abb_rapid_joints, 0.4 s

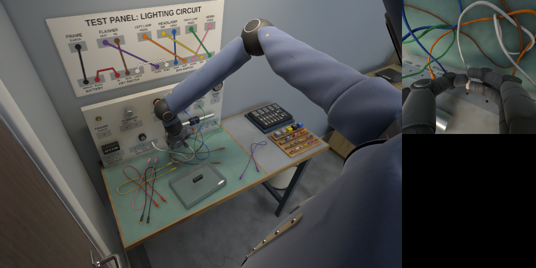R joints 94 21 -129 94 -69 -26 82, 848 -227 57, 37 -38 -85, 17 93 -34, 0, tips 0 -13 159, 15 5 160, -15 11 161. Torso joints 872. Base. Camera 110 247 912, 57 -47 -68, -62 -79 3
MoveAbsJ [94.4,20.7,-129.1,94.0,-68.5,-26.4,81.7], vmax, fine, tool0;
g_MoveTo 0.0;
Set_thumb [0.0,-12.8,158.8];
Set_index [15.2,5.0,160.5];
Set_middle [-15.2,11.3,160.9];
Set_torso [872.0];
Set_base [0.0,0.0,0.0];

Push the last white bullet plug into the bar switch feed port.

MoveAbsJ [94.1,21.2,-128.7,93.9,-68.4,-27.0,81.3], vmax, fine, tool0;
g_MoveTo 0.2;
Set_thumb [0.0,3.3,148.9];
Set_index [15.2,-7.0,152.9];
Set_middle [-15.2,-2.3,153.3];
Set_torso [868.0];
